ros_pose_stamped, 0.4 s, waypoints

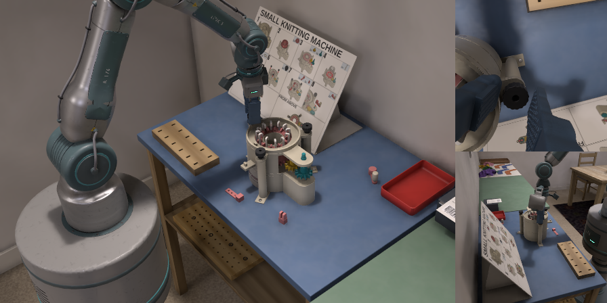R 526 13 165, 9 15 -98, 47 86 18, 32. Base. Camera -309 -1098 1160, 43 64 -63, 79 -61 -8
pose: {position: {x: 0.5257, y: 0.0132, z: 0.1649}, orientation: {x: 0.248, y: 0.965, z: 0.086, w: 0.026}}
gripper: {position: 0.0323}
base: {forward: 0.0000, left: 0.0000, turn_left: 0.000}

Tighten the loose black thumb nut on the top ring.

pose: {position: {x: 0.5164, y: 0.0140, z: 0.1642}, orientation: {x: -0.072, y: 0.993, z: 0.093, w: -0.007}}
gripper: {position: 0.0003}
base: {forward: -0.0003, left: 0.0006, turn_left: 0.000}
